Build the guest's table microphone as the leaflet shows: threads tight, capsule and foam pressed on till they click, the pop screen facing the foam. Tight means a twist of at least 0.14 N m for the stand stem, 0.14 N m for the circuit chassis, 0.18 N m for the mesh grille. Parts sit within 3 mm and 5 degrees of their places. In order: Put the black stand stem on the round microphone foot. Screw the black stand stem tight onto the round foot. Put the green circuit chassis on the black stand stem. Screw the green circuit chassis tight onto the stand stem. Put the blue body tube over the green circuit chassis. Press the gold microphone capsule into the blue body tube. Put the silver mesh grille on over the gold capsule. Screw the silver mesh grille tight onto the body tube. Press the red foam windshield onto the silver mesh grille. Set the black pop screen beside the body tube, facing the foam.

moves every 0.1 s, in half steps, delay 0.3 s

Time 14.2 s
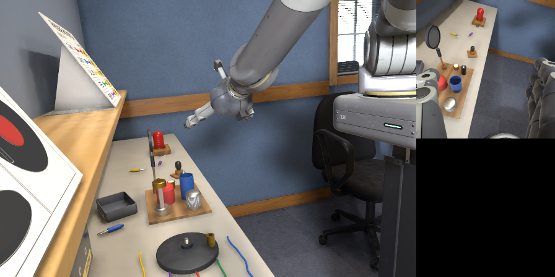C514 R505534466473547584592487537152t500408676i530590678m500590678r470590678e562451332

hold
R500496500e500496500
R500484500e500484500
R500470500e500470500
R500458500e502452504
R500448500e504432513
R500450500e504438512
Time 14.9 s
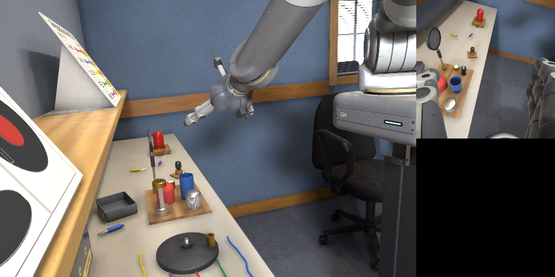C514 R505531466473547584592487537152t500408676i530590678m500590678r470590678e562447332

R500454500e503448505
R500458500e499462498
R500460500e498464496
R500460500e499464498
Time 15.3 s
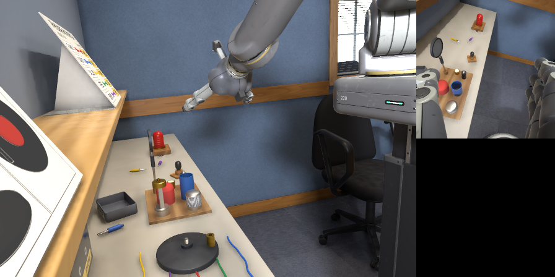C514 R505520466473547584592487538152t500408676i530590678m500590678r470590678e563434335

R500460500e500460500
R500460500e500458500
R500464500e496474493
R500476500e494498483
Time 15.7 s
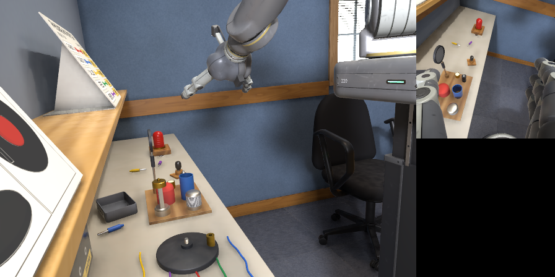C514 R505511466473547584592487537152t500408676i530590678m500590678r470590678e563425334

R500492500e495506489
Re499502498
hold
hold
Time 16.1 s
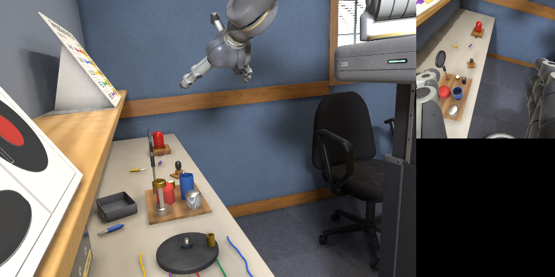C514 R505506466473547584592487537152t500408676i530590678m500590678r470590678e562423332

hold
B498500498
B490500487
B478501469
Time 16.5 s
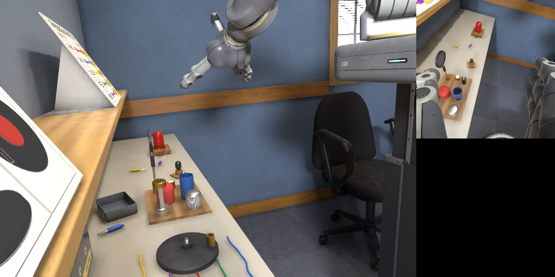C514 R505506466473547584592487537152t500408676i530590678m500590678r470590678e562422332

R505498504 B467501452
B460502444
R503498501 B459502442
B464502449
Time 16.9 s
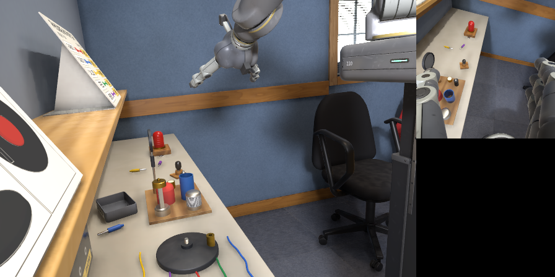C514 R519506478480547586595487529152t500408676i530590678m500590678r470590678e563422339

B474501463
R496500498 B486500482
hold
hold
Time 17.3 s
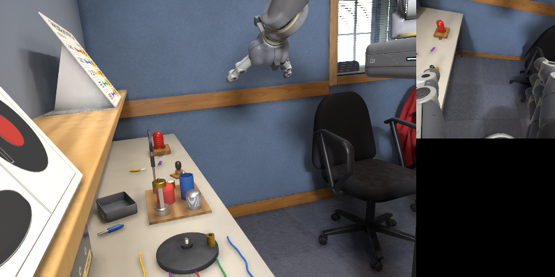C514 R546505495493547588598487515152t500408676i530590678m500590678r470590678e568424350

hold
R501500502
hold
hold
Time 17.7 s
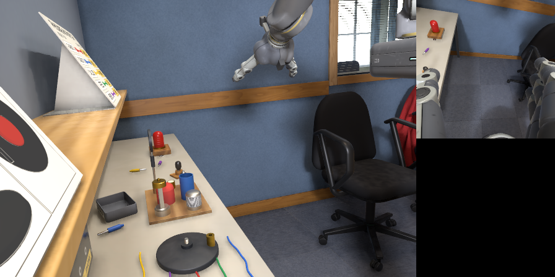C514 R546506496494547588598487514152t500408676i530590678m500590678r470590678e568423351

Ri500501500r500501500
Ri500508497r500508497
Ri500517491r500517491
Ri500528483r500528483
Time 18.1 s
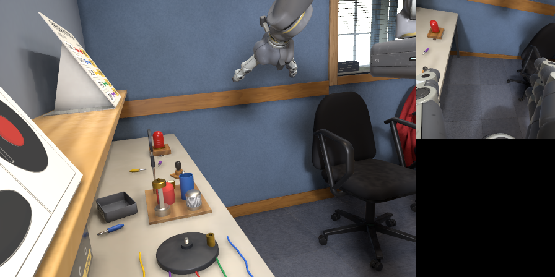C514 R546506496494547588598487514152t500408676i530591678m500590678r470591678e568422352

Ri500523485r500523485
Ri500517488r500517488
Ri500508493r500508493
hold
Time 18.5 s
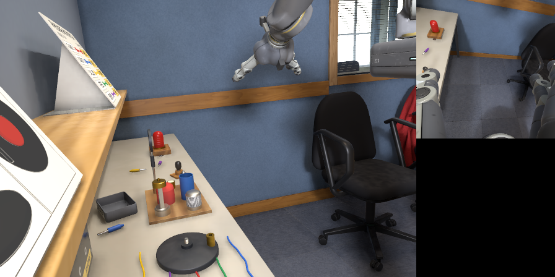C514 R546506496494547588598487514152t500407676i530616664m500590678r470616664e568422352

hold
R476514500493512519500t500506500m500494500e493462535
R449528499484524540500t500512500m500488500e482434571
R425542501477534556500t500511500m500489500e473426594
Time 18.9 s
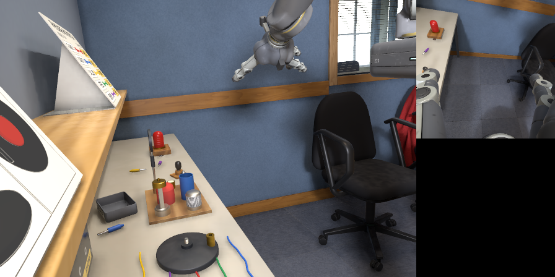C514 R546506496494547588598487514152t500407676i530624657m500590678r470624657e568422352

R413552501474542565500t500510499m500490499e467440602
R409558499471546564500t500508499m500489499e462458606
R409564499468548561500t500507500m500489500e461474605
R411568500467550557500t500506500m500488500e459486606
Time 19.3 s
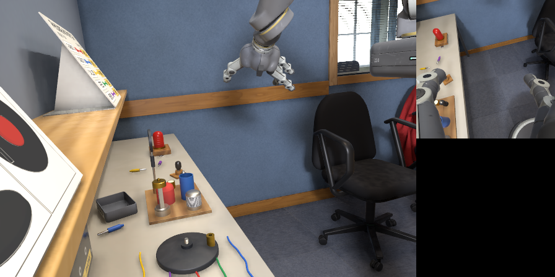C514 R531515495494558582596527488133t500420676i530624657m500577678r470624657e563409370

R413570500467550554500t500507500m500487500
R413570501468552551500t500507500m500488500
R413570501465556548500t500508499m500488500
R413564501465560546500t500509499m500488500
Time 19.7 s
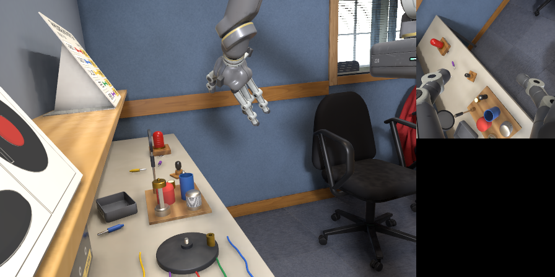C514 R512530495495572569563556446110t500428676i530624657m500562678r470624657e553407392

R416558501467562544500t500509500m500488500
R418548499467564541500t500509500m500488500
R419540498469566537500t500510500m500488500
R428532499472564532500t500510500m500488500
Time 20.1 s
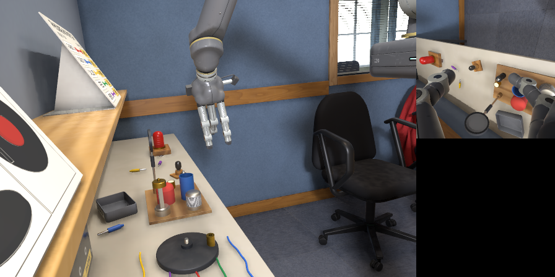C514 R492545494495585552508552415086t500437676i530624657m500547678r470624657e545412413

R439526500475556526500t500510500m500495500
R463514500485534516500t500512500m500495500
Rt500512500m500496500
Rt500512500m500497500
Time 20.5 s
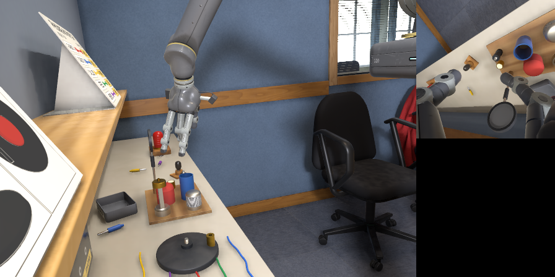C514 R476552493495593536454530416063t500448676i530624657m500534678r470624657e540421427

Rt500512500
Rt500507499i500498502m500489497r500498502
Rt500502500i500501500m500499500r500501500
R512502505498502501500t500505499i500500501m500494499r500500501
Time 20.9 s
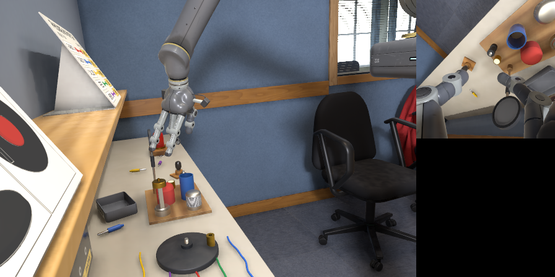C514 R475553493494594534450527418046t500461676i530624657m500531678r470624657e540422429

R537502516497508503500t500503500i500500499m500505501r500500499
R554510530492524507500m500504501
R557528538486552515500i500501499r500501499
R547546539483574520500e497520539
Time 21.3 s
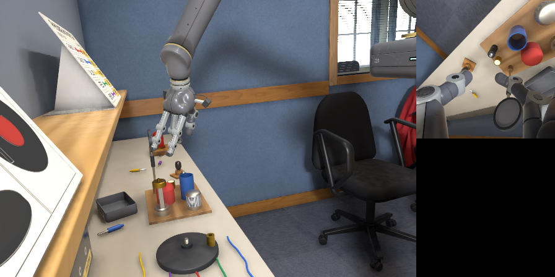C514 R478553495494594533447525419036t500467675i530624658m500526677r470623658e541420430

R529554533480584520500e487538537
R511556528480588517500e484550537
R499558527480588514500e482564537
R482560528481580511500
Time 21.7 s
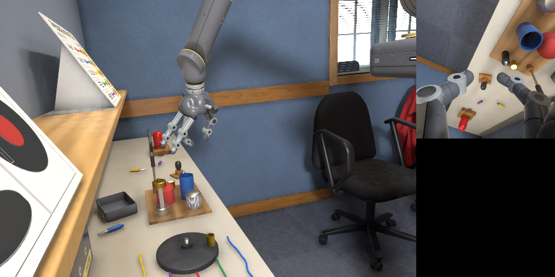C514 R488562503496597524412508454039t500467676i530625657m500530678r470625657e541424438

R458558528480568507500
R443554525480554504500
R440544520483536502500
R448532513486522502500
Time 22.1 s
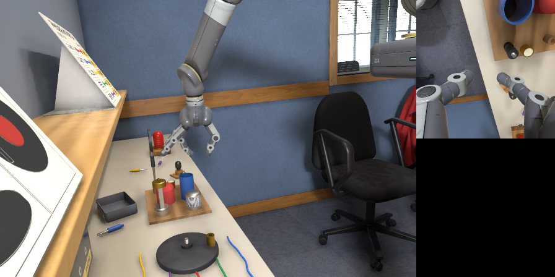C514 R484575508500599510401498514039t500467676i530625657m500530678r470625657e536442447

R470516508
hold
R498498501
hold
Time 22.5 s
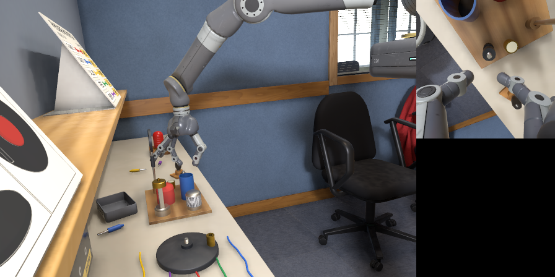C514 R474583511501600500406501534039t500467676i530625657m500530678r470625657e536461455

R499502498500500500500
R495514488
R492526478
R491532474
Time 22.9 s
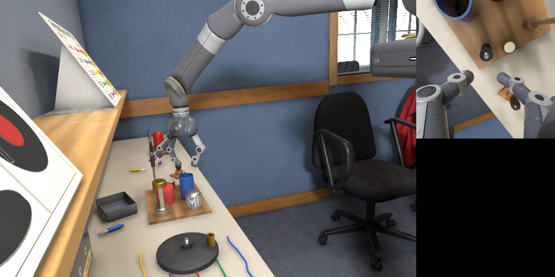C514 R473583511500600500406500533039t500467676i530625657m500530678r470625657e536461455

R492530475
R493526477
R494522481
R497514490
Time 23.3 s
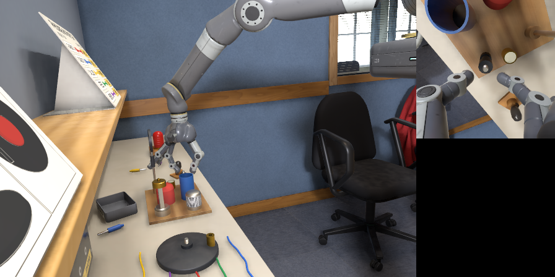C514 R472589506500600500406500533039t500467676i530625657m500530678r470625657e535465453

hold
hold
hold
Rt500508500m500492500
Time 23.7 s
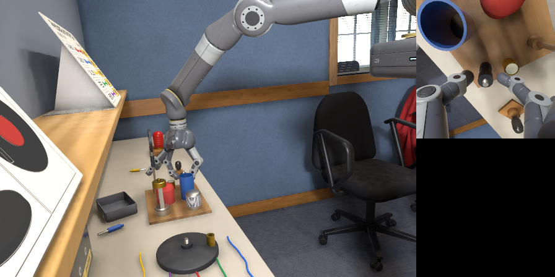C514 R471592504500600500406500533039t500467676i530625657m500530678r470625657e534467452

Rt500511500m500488500
Rt500511500m500488500
Rt500504499i500499501m500494498r500499501
Rt500514495i500495505m500478490r500495505
Rt500526488i500493506m500460478r500493506
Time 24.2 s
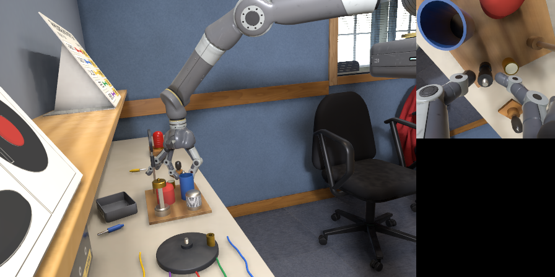C514 R471592504500600500406500533024t500475676i530625657m500522678r470625657e534467452

Rt500533483i500493506m500452470r500493506
Ri500492506r500492506
R502486499t500533483i500492506m500452470r500492506
R502466499t500532484i500492506r500492506
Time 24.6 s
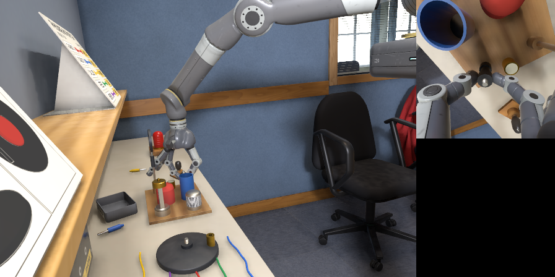C514 R471592504500600500406500533019t500477675i530619662m500519677r470619662e534467452

R513454494i500492505r500492505
R535458486i500493505r500493505
R561468476
R582476469i500496502r500496502
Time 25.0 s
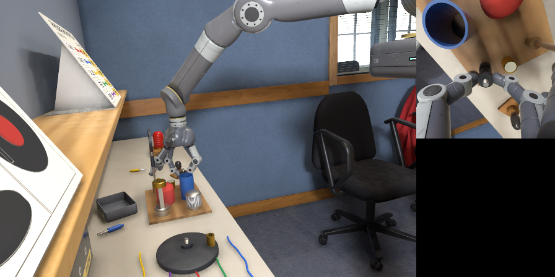C514 R471587504500600500406500533018t500478674i530611668m500520677r470610668e534460451

R595480463i500502499r500502499e514412480
R605480460i500502498r500502498e520414480
R610478456499496498500i500499500r500499500
R606476446499486498500
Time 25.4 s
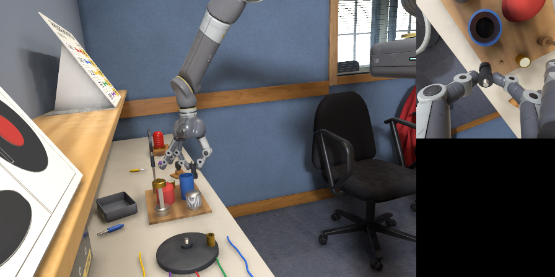C514 R486581498499600500406499533018t500478674i530604673m500520677r470603673e536440446

R593474433500468497500i500495503r500495503
R560476417500440497500i500495503r500495503
R523478407499416496500
R486482410499404496500
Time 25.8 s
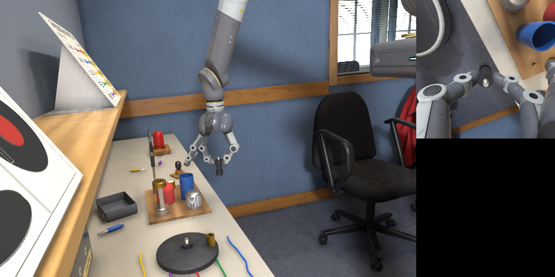C514 R509576487499600501403499525018t500478674i530603672m500520677r470603672e544421445

R458486417499400498500
R439488423499400498500
R429490427499400498500
R426492429500400500500e485514473
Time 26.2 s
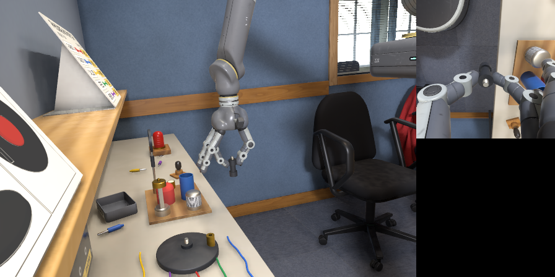C514 R512571468499600501408500462018t500478674i530599675m500520677r470599675e547414440

R427494428500400500500e483518475
R432496427500402500500
R435498427500402500500
R440502427500402500500
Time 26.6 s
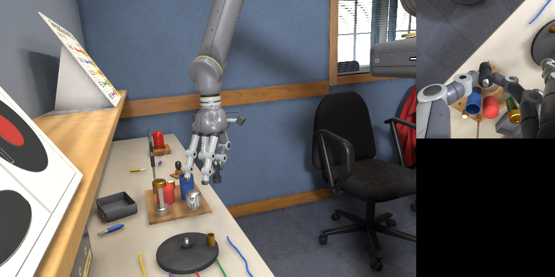C514 R496570451500600500462500408018t500478674i530599675m500520677r470599675e544416435

R448506424498402501500
R461514420498402501500
R474520417500402503500
R494532410500402503500
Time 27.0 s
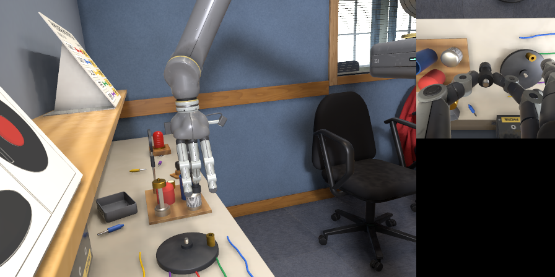C514 R482570435501600500536500407018t500478674i530599675m500520677r470599675e541422433

R505536411498406501500e482528473
R512534421500420500500e484526472
R510526441501440502500e489520481
R506512471498470501500e495510491
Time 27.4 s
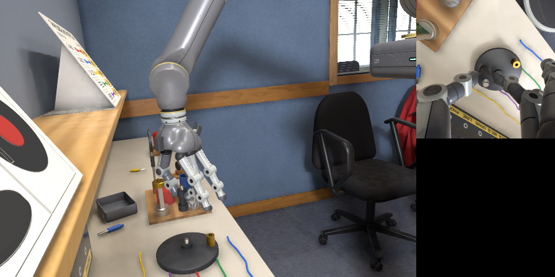C514 R479576416500600500591500458018t500478674i530599675m500520677r470599675e537429429

R503502495e499502498
Re500500503
hold
R500502500500500500500
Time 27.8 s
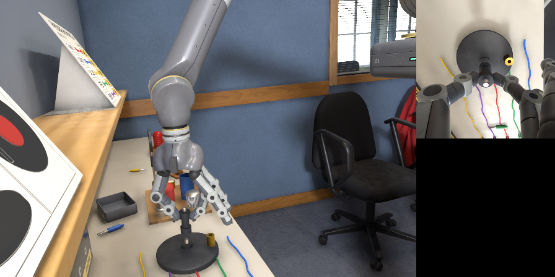C514 R480580406500600500600500493018t500478674i530599675m500520677r470599675e535431426

R499510498
R500514500
R500514500
R500510500
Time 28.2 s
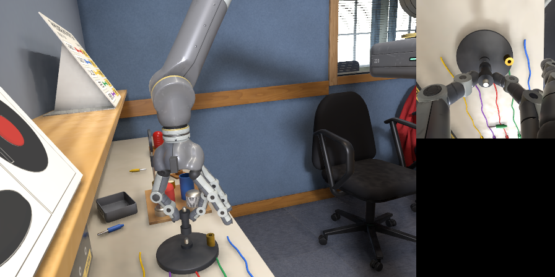C514 R480581406500600500600500493018t500478674i530599675m500520677r470599675e535432426

R500510500
R500508500
R500508500
R500510500
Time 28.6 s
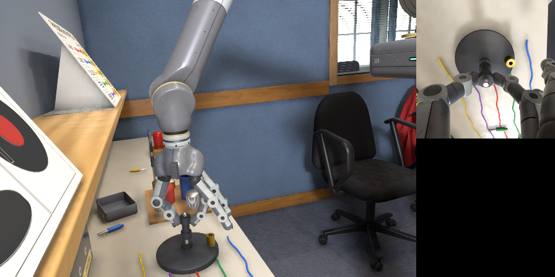C514 R480584406500600500600500493018t500478674i530599675m500520677r470599675e534435426

R500510500
R502506499
hold
hold
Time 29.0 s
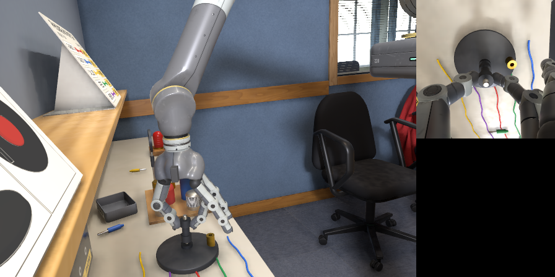C514 R480586405500600500600500493018t500478674i530599675m500520677r470599675e533436426

R503504500500548500500
R503504500500596500500
R503502500500614500500
R503502500500616500500
